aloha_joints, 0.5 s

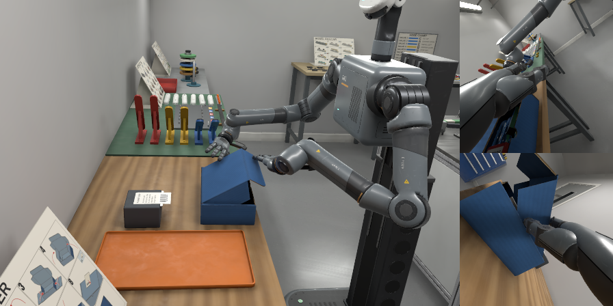R joints 5 45 -12 94 116 -51 -105, 555 -210 61, 53 43 -73, 5 84 54, 46, tips 70 88 86, 34 145 94, 6 156 97, -22 147 93. L joints -2 34 -40 133 52 -56 -32, 356 -23 88, 7 -32 -95, -17 93 -33, 47, tips 72 -87 86, 34 -146 93, 6 -156 98, -22 -148 92. Torso joints 704. Base. Camera 665 1212 693, -12 -92 -37, -99 10 5
[-0.039, 0.601, -0.698, 2.319, 0.900, -0.974, -0.551, 0.49, 0.072, -0.087, 0.086, 0.034, -0.146, 0.093, 0.006, -0.156, 0.098, -0.022, -0.148, 0.092, 0.086, 0.780, -0.209, 1.633, 2.029, -0.890, -1.836, 0.48, 0.070, 0.088, 0.086, 0.034, 0.145, 0.094, 0.006, 0.156, 0.097, -0.022, 0.147, 0.093, 0.704, 0.000, 0.000, 0.000]

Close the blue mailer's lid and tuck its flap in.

[0.052, 0.576, -0.727, 2.260, 0.835, -1.066, -0.473, 0.49, 0.072, -0.087, 0.086, 0.034, -0.145, 0.093, 0.006, -0.156, 0.097, -0.022, -0.147, 0.094, 0.087, 0.779, -0.216, 1.631, 2.018, -0.884, -1.846, 0.55, 0.076, 0.082, 0.088, 0.033, 0.145, 0.095, 0.006, 0.156, 0.097, -0.022, 0.147, 0.093, 0.703, 0.000, 0.000, 0.000]
